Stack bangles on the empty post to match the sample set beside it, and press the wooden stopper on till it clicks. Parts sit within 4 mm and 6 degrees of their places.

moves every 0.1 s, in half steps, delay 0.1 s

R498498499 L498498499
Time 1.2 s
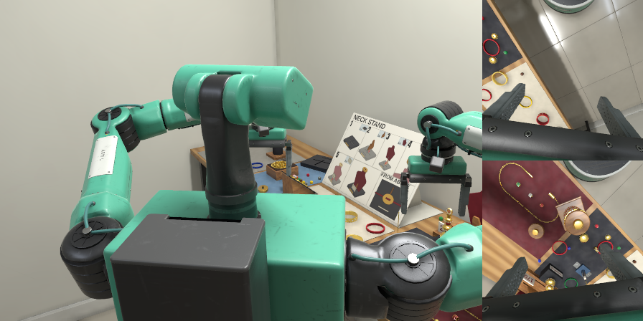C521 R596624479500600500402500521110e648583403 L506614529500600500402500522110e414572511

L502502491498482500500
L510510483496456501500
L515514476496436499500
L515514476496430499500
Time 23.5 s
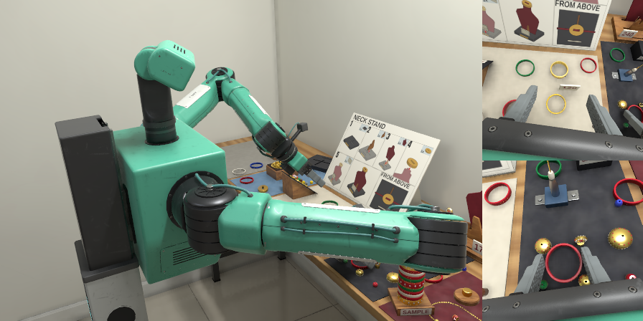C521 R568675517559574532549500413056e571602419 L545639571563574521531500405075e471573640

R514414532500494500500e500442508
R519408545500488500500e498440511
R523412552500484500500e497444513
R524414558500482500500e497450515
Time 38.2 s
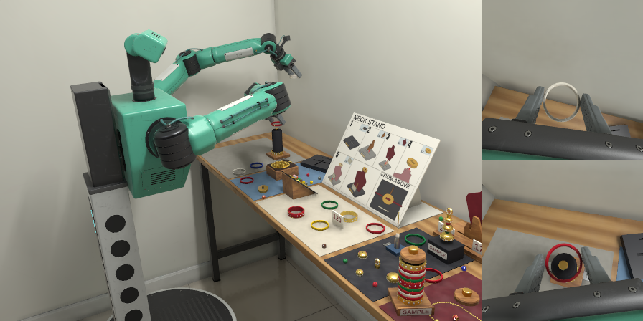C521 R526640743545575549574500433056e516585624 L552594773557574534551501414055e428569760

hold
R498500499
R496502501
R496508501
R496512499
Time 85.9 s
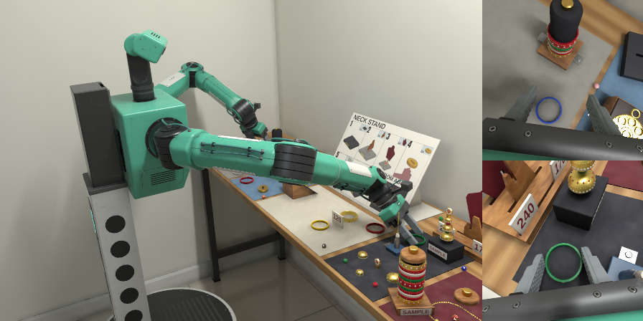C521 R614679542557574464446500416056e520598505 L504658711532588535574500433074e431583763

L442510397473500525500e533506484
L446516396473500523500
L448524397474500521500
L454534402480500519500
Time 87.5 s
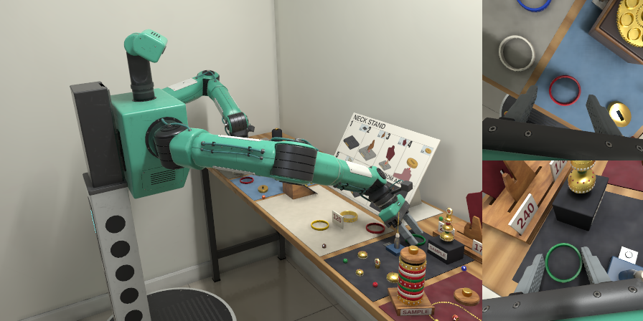C521 R614679542557574464446500416056e520598505 L487671675509599510574500432074e448592753

hold
L502510500
L504522499
L503530497
L501532498500500498500
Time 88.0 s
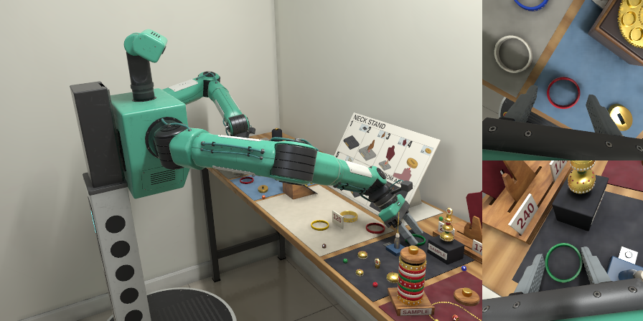C521 R614679542557574464446500416056e520598505 L488675675509599511574500433074e449595752

L500528498
L500524500
L498516500
L498510500
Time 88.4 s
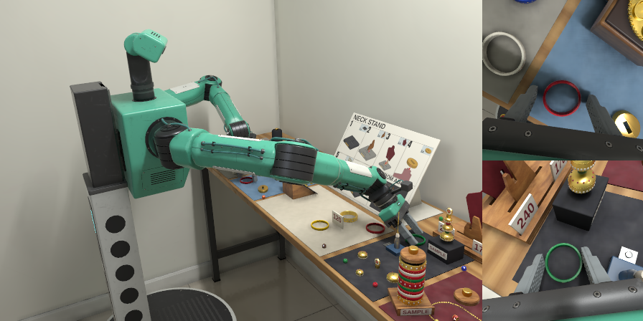C521 R614679542557574464446500416056e520598505 L488680675510599510574500433074e450598752

hold
hold
L498498500500498500480
hold
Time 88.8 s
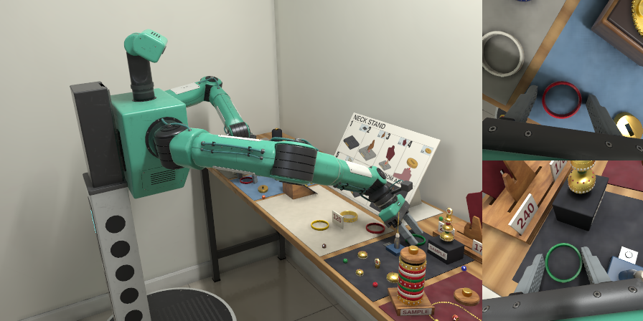C521 R614679542557574464446500416056e520598505 L488681674510599510574500433064e450599752

hold
hold
hold
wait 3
R495468503 L499472502
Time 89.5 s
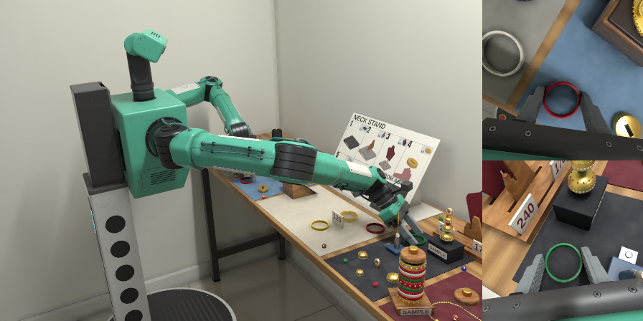C521 R614679542557574464446500416056e520598505 L488681674510599510574500433055e450599752

R490440509500498500500 L501442504e493458504
R472420527500496500500 L507412511
R452420547500492500500 L517398519
R440430566500488500500 L528396532
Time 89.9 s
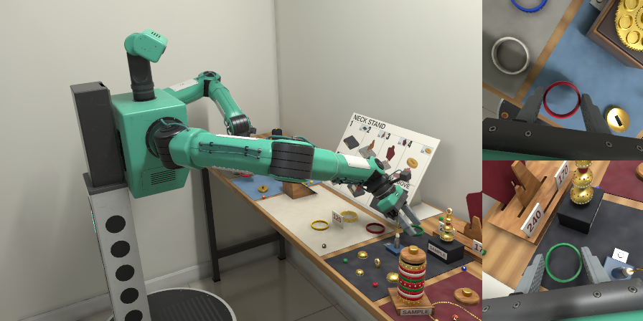C521 R611668545557574465448500414056e517594501 L490668676510599511574500433055e447589753

R434444576500484500500e496476499 L537404542
R430454585500482500500 L542410554
R429458589500482500500 L546414561
R430464593500480500500 L546420569e466466514
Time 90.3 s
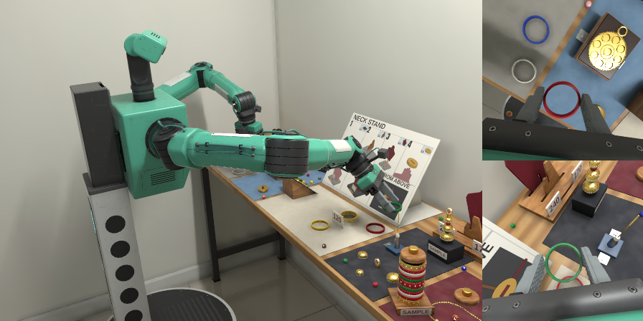C521 R597657561561574472459500409056e516590501 L498648685509599510574500433055e440580757

R431468595500480500500 L545428575
R433472597500480502500 L544434580
R435474598500478502500e524478539 L543438584
R438478600500478500500e528476549 L539442591
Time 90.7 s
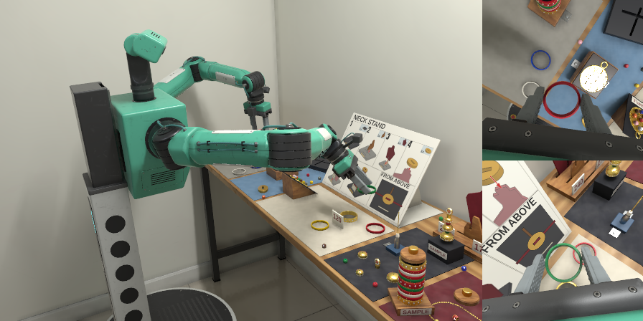C521 R583650581564575481472500404056e520587507 L508633701509599510574500433055e433576759

R438478600500478500500e530476555 L535448594
R438480601500478500500e532478562 L532452597
R441480603500476500500e532482564 L527458603
R443482604500476500500e532482572 L522464606
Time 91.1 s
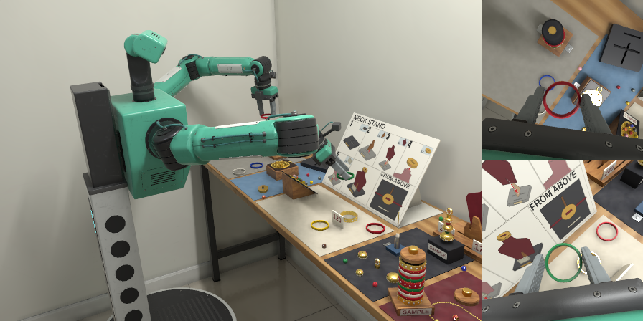C521 R571646602567574492488500401056e526582519 L515623720509599510574500433055e428574762

R444486606500476502500e530480581 L518470609
R446486608500476502500e528484582 L512476608
R448486607500476500500e525486586 L507482612
R448486607502476500500e521486587 L499490614
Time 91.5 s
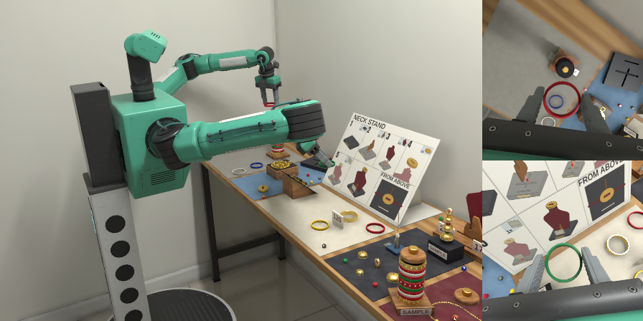C521 R560643624566575503506500400056e532578535 L519617743509599510574500433055e424575764

R450488609502476500500e518488590 L494498613
R453488610500476500500e514490593 L488508610
R455490610500476500500e510494592 L483522607
R457490609502476500500e505496589 L477538600
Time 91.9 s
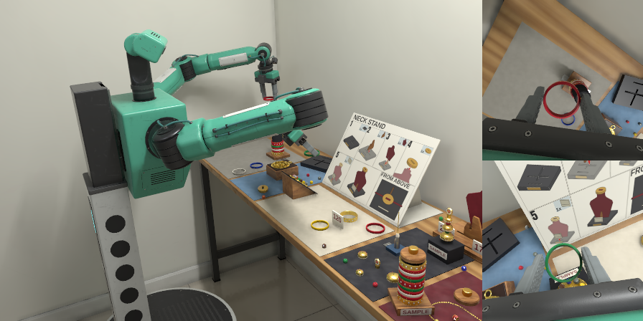C521 R550641647565575515523499403056e535575555 L518618767509599510574500433055e420578767

R457490609502476500500e501498590 L475550593
R457490611500476502500e499500589 L475568574
R461492612500476502500e495502590 L478580555
R463494612502476500500e491506589 L485574530
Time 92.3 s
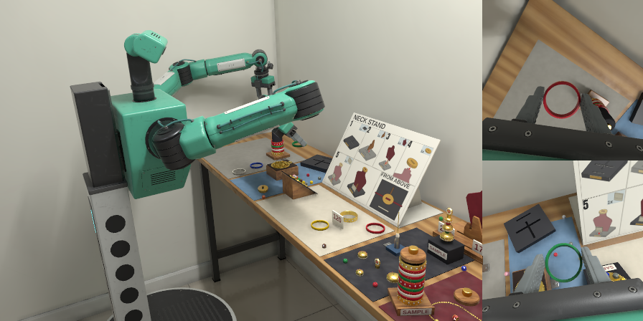C521 R541640671561575525539500408056e534575574 L514630785509599510574500433055e415585770

R465494611502476500500e486508588 L493558512
R467494611502478500500e484512586 L496530501
R469492610502478500500e480512587
R470494612502478500500e476518588
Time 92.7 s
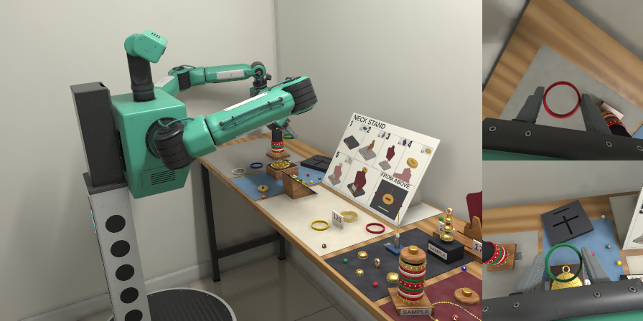C521 R534639695556575535553500415056e531576592 L512641789509599510574500433055e414588771

R472494614502478500500e472520587
R474496613502480500500e469522584
R476498613502480500500e464524587
R478500612502482500500
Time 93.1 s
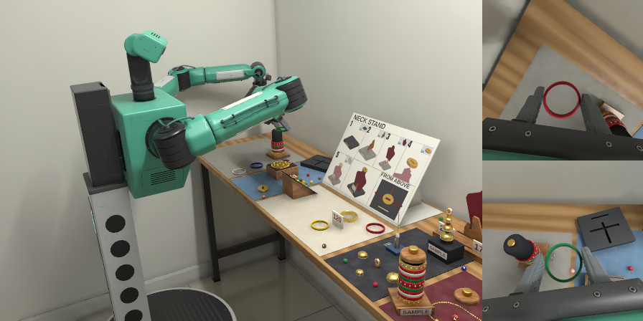C521 R528638720550575543565500424056e524579610 L512641789510599510574500433055e414588771

R481500608502482500500
R484502586502486500500
R488502561502490500500
R493500531
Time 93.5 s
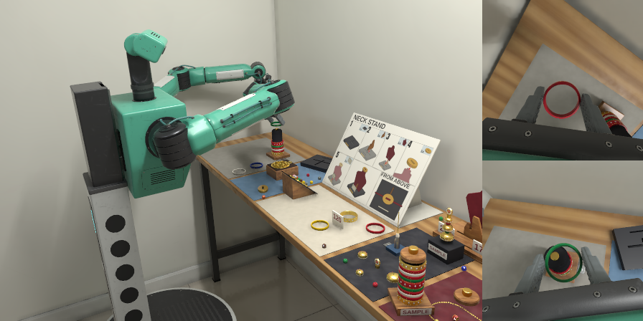C521 R524639740545575549573500432056e516585624 L512641789510599510574500433055e414588771

hold
hold
hold
hold
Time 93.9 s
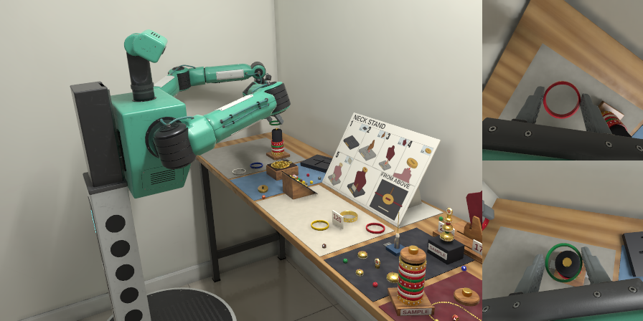C521 R524640743544575550574501433056e515585625 L512641788510599510574500433055e414588771

hold
R501498496 L499498496
R501498494 L499498494
R501498494
L499496496
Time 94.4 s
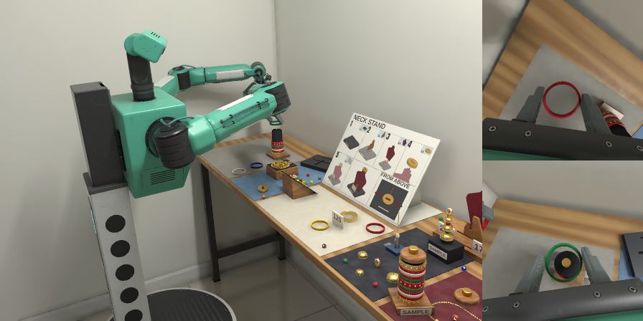C521 R524640743544575550574501433056e516585624 L512641788510599510574500433055e414588771

hold
hold
hold
R501506498
R504514499500500498500
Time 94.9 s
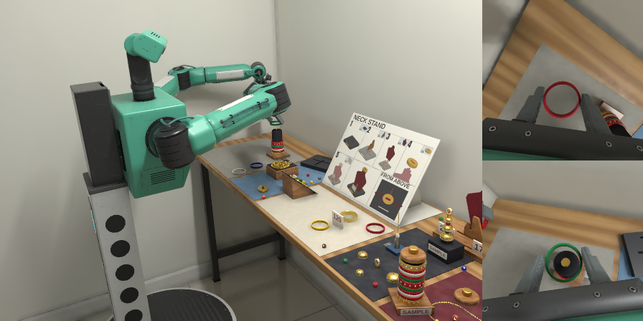C521 R524640743544575550574501433056e516586624 L512641788510599510574500433055e414588771

R504520499
R500524500
R500530498
R497536497
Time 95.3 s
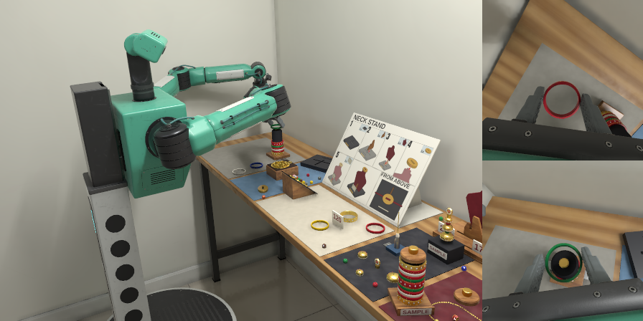C521 R525646743545574549574500433056e516589625 L513641788510599510574500433055e414588771

R499538496
R497542497
R500542498
R500538498
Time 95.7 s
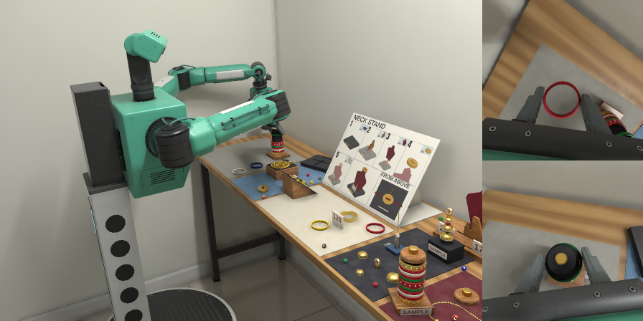C521 R525655743545574549574500433056e516594626 L513641788510599510574500433055e414588771

R499528496e496516507
R497518497500500500519
hold
R499502496
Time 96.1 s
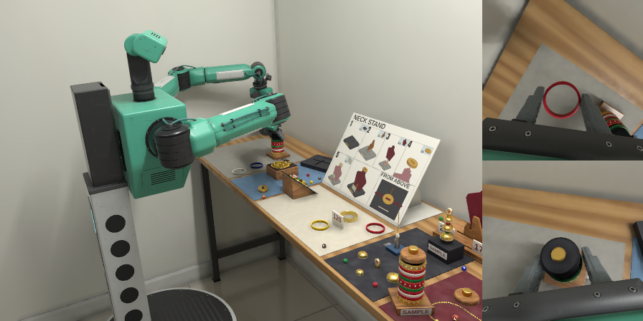C521 R525659743545574549574500433075e515596627 L513641788510599510574500433055e414588771

hold
hold
hold
R486486475
R475474448 L500498492
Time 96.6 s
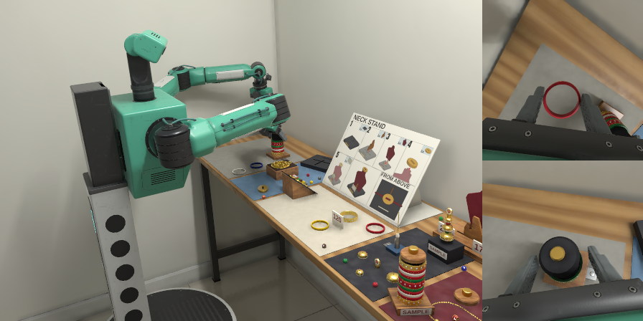C521 R525660743545574549574500433075e516595625 L513641788510599510574500433055e414588771

R480464418 L505496470
R493466397499500502500 L513494443502502500500
R514470388497500505500e548462410 L520492415
R530478386495500505500 L526492397
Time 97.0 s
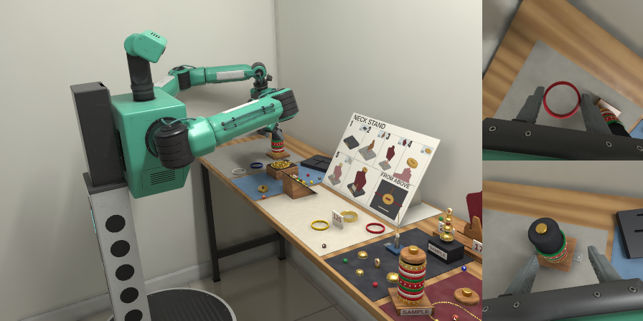C521 R522653725544575549574500433075e525587610 L514641781510599511574500433055e415587770

R540484387495500503500 L528492388
R547488388495500503500 L528494388
R554492390495500503500e532488393 L529498390e548488478
R554496392495500503500e524488395 L526502395
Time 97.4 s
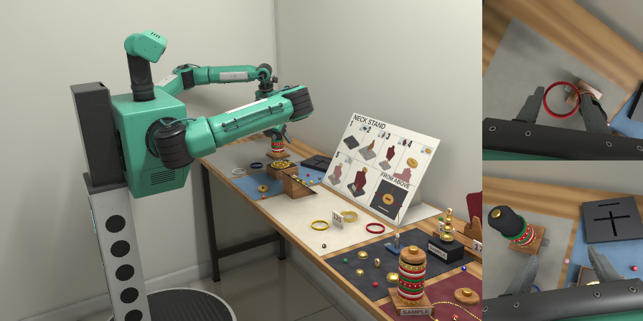C521 R530650703542577547574500433075e533583588 L520640758510599511574500433055e423585767

R556498394495500505500e519490392 L522506412
R557498396495500505500e514498396 L515506437
R557502396495500503500e508500397 L507504468
R557504396495500503500e502502399 L501500487
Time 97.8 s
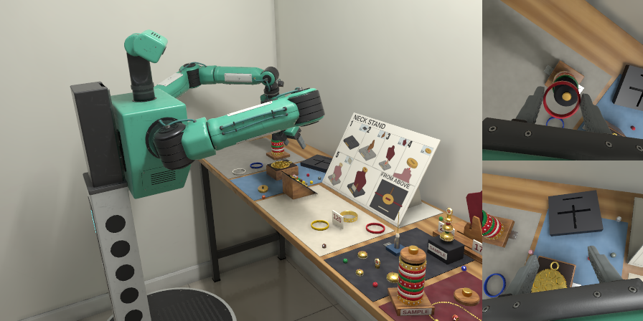C521 R542650681540580545575500433075e536581565 L525641742510599511574500433055e429584764

R555504396495500505500e497504396
R556504394495502505500e492506399
R554508394495500503500e487508406
R555508396495500503500e484512407
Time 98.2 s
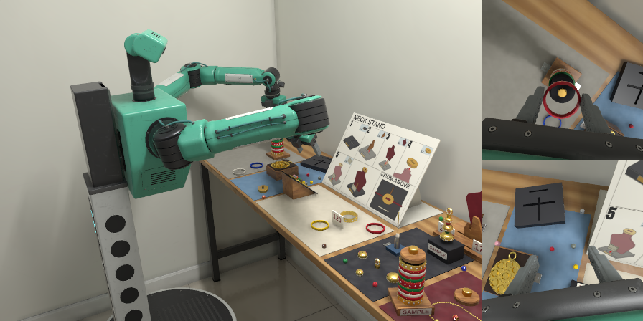C521 R554651659537583542574500433075e535582544 L525641741510599511574500433055e430584764

R553508397495500505500e479508415
R553508395495500505500
R551508395495500503500
R550512391495502503500
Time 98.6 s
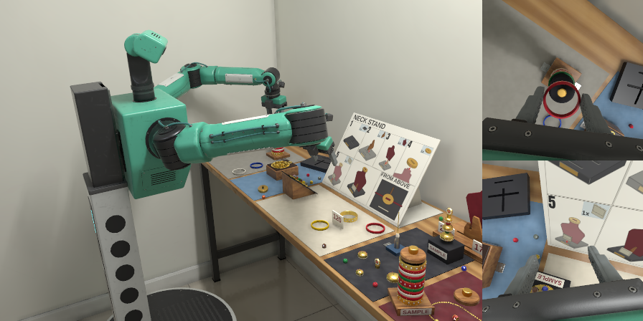C521 R566653638534585539575500434075e529585525 L525641741510599511574500433055e430584764

R548514392495502503500e470518429
R546514392495500503500e467514434
R542514393495500503500e467514440
R541516391497500503500e465516443
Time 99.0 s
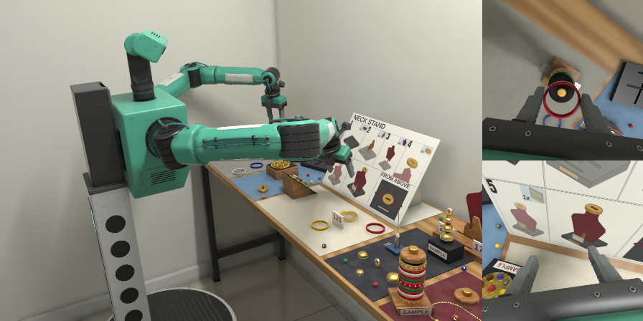C521 R576657615532587536574500433075e522588510 L525641741510599511574500433055e430585764

R539516390497500503500
R537518390495500503500
R533520391495500503500
R531522392497500503500
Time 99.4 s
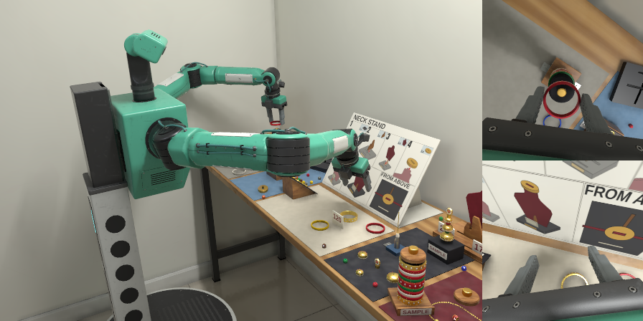C521 R584661592530589533575500433075e514592498 L525641741510599511574500433055e430584764

R525526391497500503500
R522528396e472512470
R515530416e478512477
R507526443498502500500e486508487
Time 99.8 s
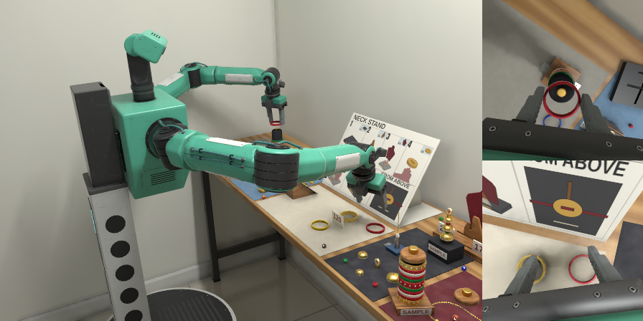C521 R590667570528590532575500433075e507596490 L525641741510599511574500433055e430584764

R502516473
R500502492
hold
hold
